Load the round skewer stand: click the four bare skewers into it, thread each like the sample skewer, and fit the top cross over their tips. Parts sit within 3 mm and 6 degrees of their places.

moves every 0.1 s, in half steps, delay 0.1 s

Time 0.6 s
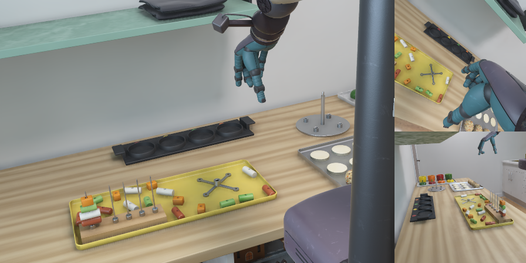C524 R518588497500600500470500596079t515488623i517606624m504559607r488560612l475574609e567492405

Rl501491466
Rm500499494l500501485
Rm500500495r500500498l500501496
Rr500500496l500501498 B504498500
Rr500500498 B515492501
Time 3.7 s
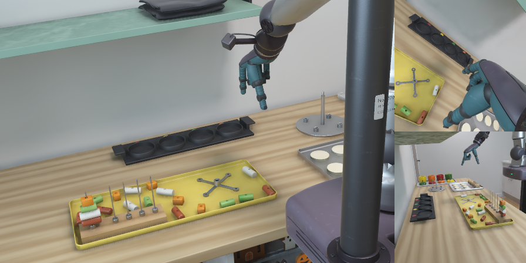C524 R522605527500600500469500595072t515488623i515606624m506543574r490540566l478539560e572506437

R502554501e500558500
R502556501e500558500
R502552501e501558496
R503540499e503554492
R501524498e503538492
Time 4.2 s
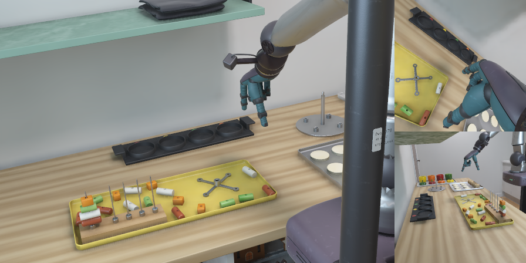C524 R522616527500600500469500595072t515488623i515606624m506543574r490540566l478539560e572517437

R501510498
hold
hold
hold
R490478499500498500500
R471458499499494502500
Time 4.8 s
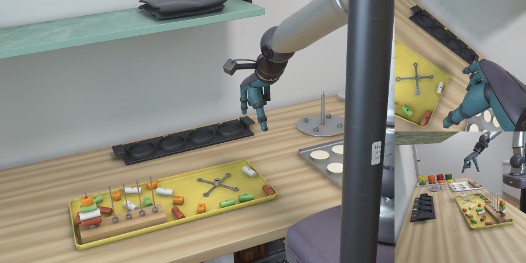C524 R522618527500600500469500595072t515488623i515606624m506543574r490540566l478539560e572522436

R433444498499488504500
R399444493497484508500t500505501i500495501
R372458486497486509500t500512502i500489502
R360474476496490511500t500514501i500486501
R359490460495500513500t500512500i500487500
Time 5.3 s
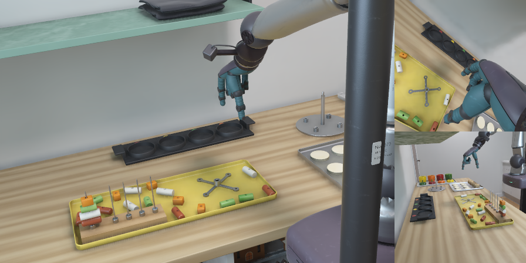C524 R506609526497600499462500592058t515496625i515597625m506543574r490540566l478539560e571522438

R363506445495510515500t500510500i500489500
R371518433494522517500t500512500i500488500
R379530423494534517500t500512500i500488500
R392534421496542518500t500510500i500488500
R406538423497548516500t500509500i500488500
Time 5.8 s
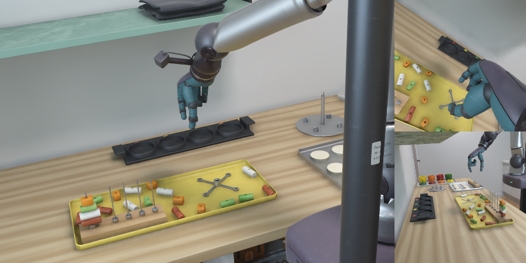C524 R480611515487599496472501596029t515515625i515576625m506543574r490540566l478539560e564523445

R419538428499552515500t500509500i500493500
R430540434499552515500t500510500i500494500
R438544439502552513500t500504499i500493499l501500499
R444550443502550513500t501518495i502479494m500500498r500501498l501500498
R457556453501542509500t500507498i500494498m500501500r500500499l500500499
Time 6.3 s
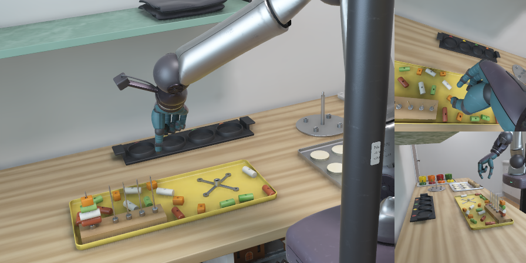C524 R464619503478597501505500600010t515528624i516563625m506543574r490540566l479539559e551526448

R469556466502532507500t501515496i502489496m500500498r500500498l500500498
R486542480t499492502i498512503m500500501r500500501l500500501
R495524490t499491503
hold
hold
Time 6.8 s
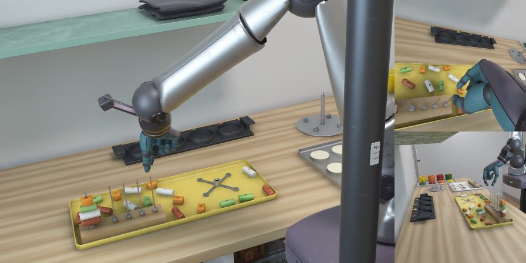C524 R459628498475597506522499598007t515531624i515563625m506544574r490540566l479539559e540530449

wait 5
R503498497
hold
hold
R503518497
R503540497497500501500
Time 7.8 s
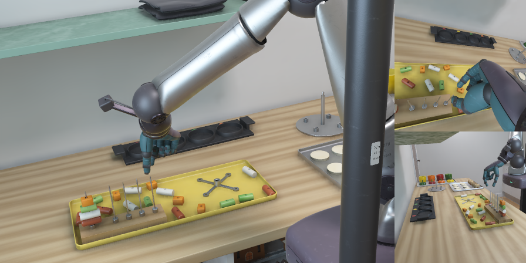C524 R459628497475597506522500598010t515529625i515564625m506544574r490540566l479539559e540530449

R503568497
R503586499
R503598499500500500500
R501600498
R503590499
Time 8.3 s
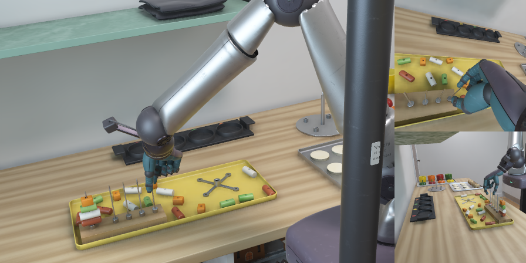C524 R459640497475597505522501598010t515529625i515564625m506544574r490540566l479539559e533533451

R503574497
R503556497
R503540499
R503526499
hold
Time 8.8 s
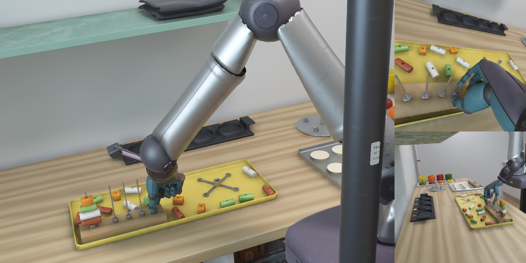C524 R459655497475597505522500598010t515529625i515564625m506544574r490540566l479539559e524539452

hold
Rt500507500i500496501
hold
Rt500506500i500494500
Rt500506500i501492500
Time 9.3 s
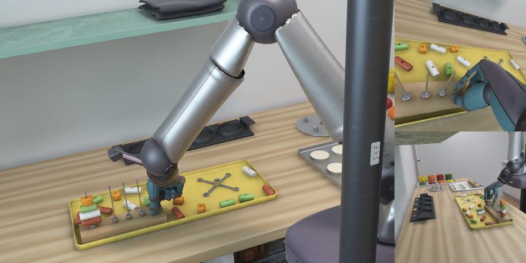C524 R459657497475597505522500598003t515534625i515562626m506544574r490540566l479539559e523539452

Rt501503499i501495499
Rt501507497i502492497m500500498r500500498l500500499
Ri501494497m500500497r500500497l500500497
Rt500506498i500496498m500500497
Rm500500497r500500497l500500498
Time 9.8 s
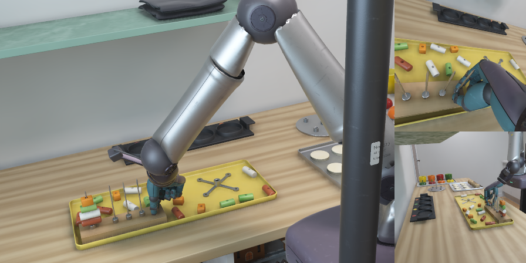C524 R459657497475597505522500598001t515535624i516559626m506544572r490540564l479539558e523540452

Rm500500497r500501498l500501498
Rt501505499i501495499
hold
hold
R503482499
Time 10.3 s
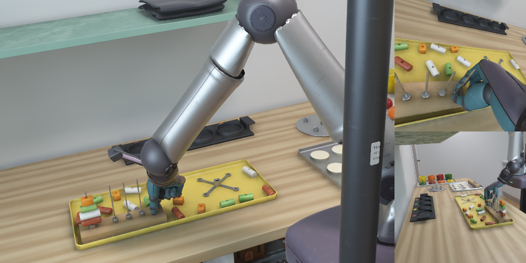C524 R459657497475597505522500598002t515535624i516560626m506544569r490541561l478540555e523540452

R504462501
R513436511500502500500
R525418525500506500500
R548420550499510497500
R572430575499514497500
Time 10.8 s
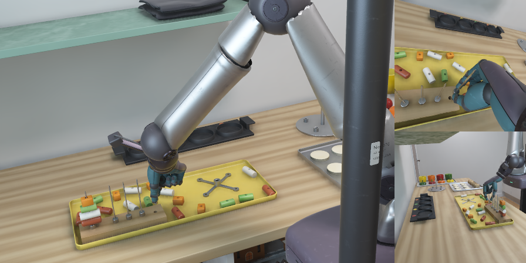C524 R460648499475597506523500597002t515535624i516560626m506544568r490541561l478540555e528536452

R588446594499516496500
R600458604499518496500
R603468607499520496500
R607474608499520497500
R610478605499520497500
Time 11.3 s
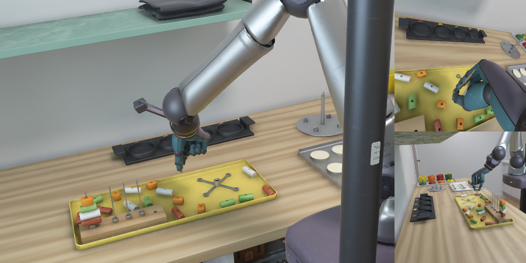C524 R477638518478597507534500594002t515535624i516560626m506544568r490541561l478540555e540531454

R612480604501518498500
R615480603501518498500e538494524
R616482601501518498500
R616482599500518500500
R619484598500518500500
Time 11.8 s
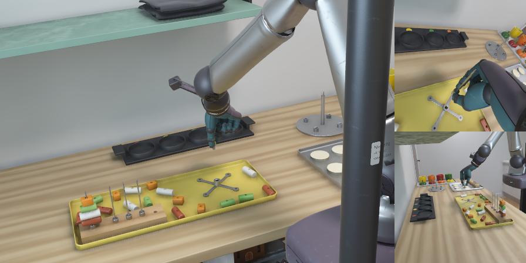C524 R499635538481598509546501589002t515535624i516560626m506544568r490541561l478540555e547529458

R620484594500518500500
R622486595502518501500
R623486593502518501500
R623486593502518501500
R625484591502518501500
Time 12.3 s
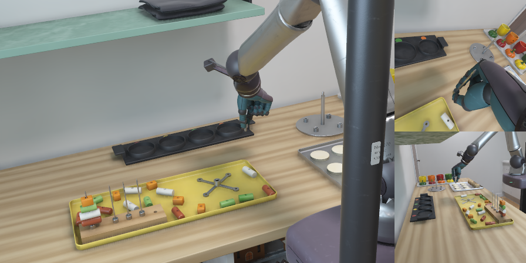C524 R522632556481598512556501583002t515535624i516560626m506544568r490541561l478540555e552529463

R623484591502516501500
R626484590501516503500
R626482590501516503500
R624480589503518503500e538516551
R623478591504518501500
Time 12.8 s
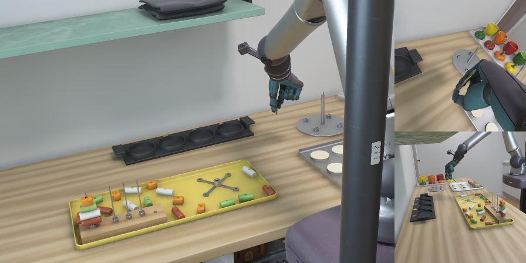C524 R543630572482597514564501577002t515535624i516560626m506544568r490541561l478540555e557531470

R624476589504518501500
R622474588504516501500
R620480588504516501500
R614490581503516503500
R589512562501514503500
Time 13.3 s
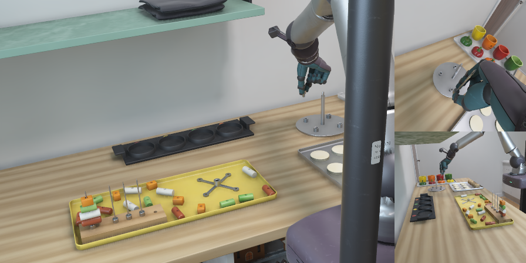C524 R569625591483597518573500569002t515535624i516560626m506544568r490541561l478540555e565535481

R560530542
R531530521
R514520509
hold
hold
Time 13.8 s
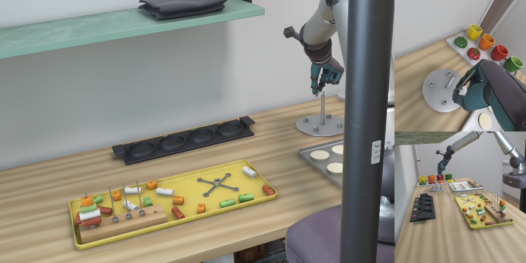C524 R578629599482597519576501565002t515535624i516560626m506544568r490541561l478540555e569541489

hold
hold
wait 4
R496518499503500497500
R494540498506500496500
R494568498
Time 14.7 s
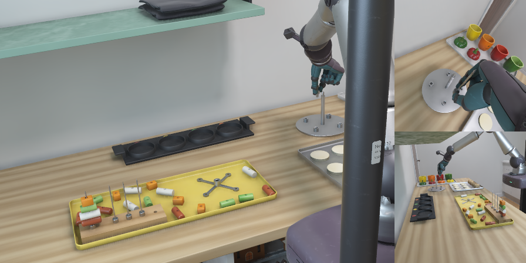C524 R578631599483597520576500565002t515535624i516560626m506544568r490541561l478540555e568541489

R496586499
R501596498503500499500e476538540
R501598498
R501584498
R501564498
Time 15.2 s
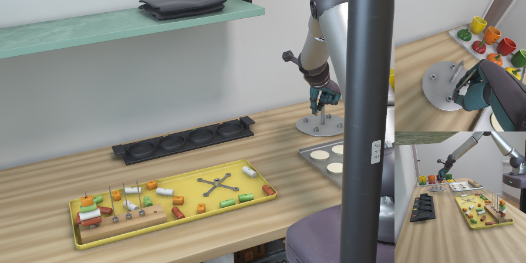C524 R578648599485596522576497565002t515535624i516560626m506544568r490541561l478540555e563547495

R501538498
R501520498
hold
hold
hold
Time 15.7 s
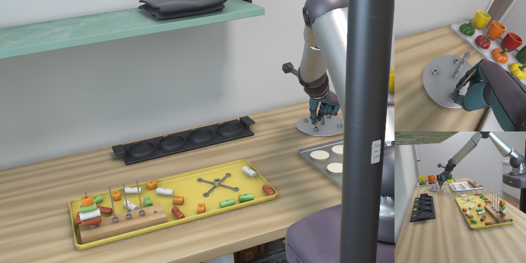C524 R578654599485596522576497565002t515535624i516560626m506544568r490541561l478540555e560551499

hold
R503504499
R503510499
R503518499
R501520498t501503499i500496499
Rt500501500i500499500
Rt500499500i500501500
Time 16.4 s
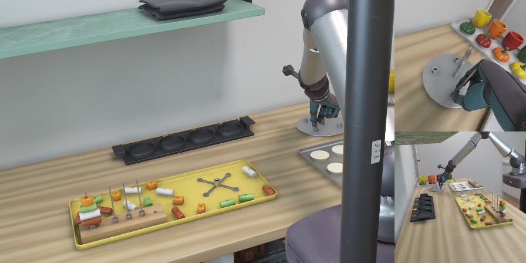C524 R578657599485596522576497565002t515535624i516560626m506544568r490541561l478540555e559552500

Rt500497500i500503500
Rt500497500i500503500
hold
Rm500500502r500500502l500500502
Ri500500499m500499503
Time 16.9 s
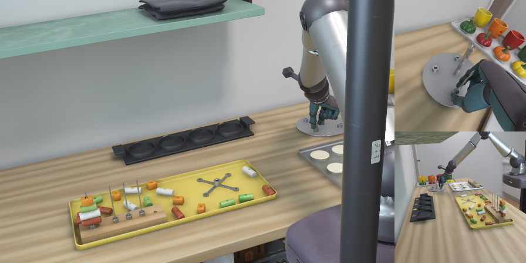C524 R578658599485596522576497565007t515531625i516563626m506544568r490541561l478540555e559553500

R503498499m500499504
R502490501497500503500m500500502r500500502l500500502
R501480503496500505500t500506500i500496500m500501503r500499503l501499503
R501480503
R502486501t500506500i500495500
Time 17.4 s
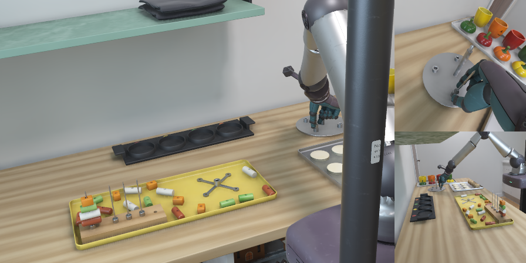C524 R578657599484596521576498565006t515531625i516563625m506543572r490541564l478540558e561552500

Rt500506500i500495500
Rt500505500i501495500
Rt500505499i501495500
Rt500501499i501495499
Rt500506498m500500499l500500499
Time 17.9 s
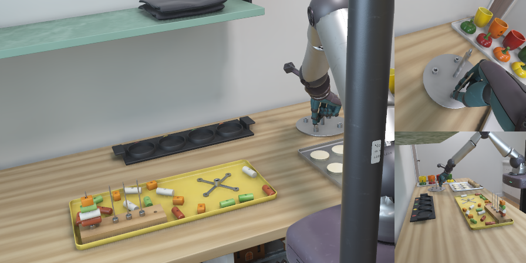C524 R578655599483596520576500565000t515540625i516555626m506544574r491540566l479539560e563551499

Rt501510497i501493497m500500497r500500497l500500497
Ri501494498
Rm500500497r500500497l500500497
Ri501493497m500500497r500500497l500500498
Rm500500497l500501498
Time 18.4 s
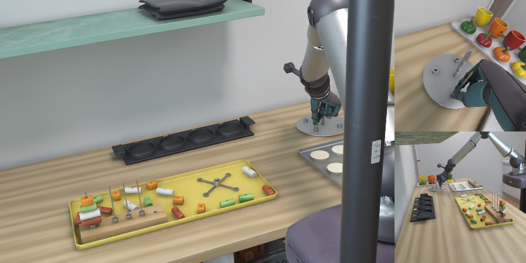C524 R578655599483596520576500565000t515541625i517555626m506544571r491540563l479540557e563551499

Rm500500497r499500497l500501498
R503502499
R503508499i501493498m500500497r500501498l500501498
R503512499
R503514499
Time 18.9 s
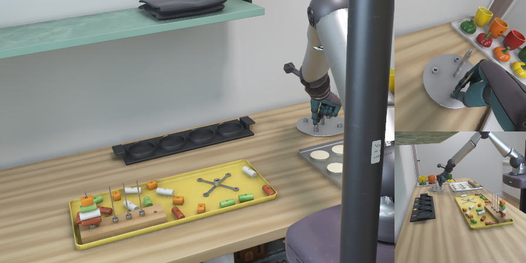C524 R578656599483596520576500565000t515541625i517554625m506544567r490540559l478541554e562551500

R503518499m500500499r500501499
R503520499498500499500
R503524499
R503528499
R503532499
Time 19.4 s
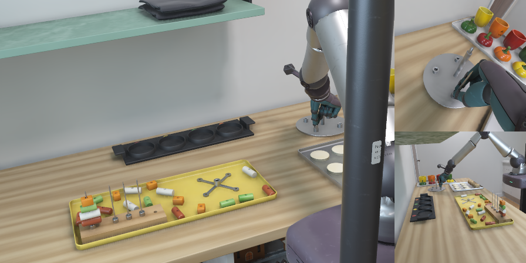C524 R578656600483596521576500565000t515541625i517554625m506544565r490542558l478541553e562552500

R503536499
R502502501500500500500
R502500501498500499500
hold
hold
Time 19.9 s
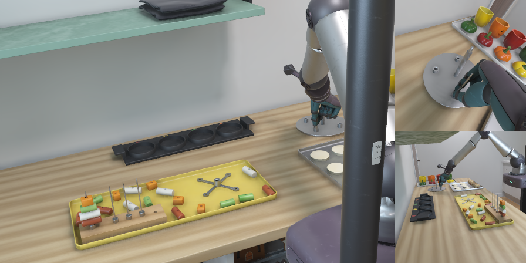C524 R578657599483596521576500565000t515541625i517554625m506544565r490542558l478541553e562552500

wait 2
R503500497t501508498i500495499
R503496497t500503499i500498499
R503490499t500499500i500501500
R503484499t500497500i500503500
R503470499t500496500i500505500
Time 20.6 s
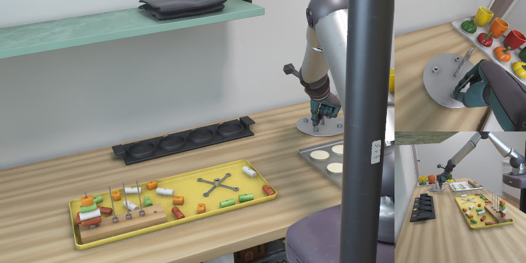C524 R578656599483596520576500565000t515539625i516554625m506544565r490542558l478541553e562552500

R503452499t500489499i499510500m500500502r500499502l500500502
R501418498t501491499i499508500m500500504r500497503l500500503
R499388497t501494500m500500504r500499506l500498505
R496370494t500499500m500501504l500499503
R486372487501498503500m500500502r500501503
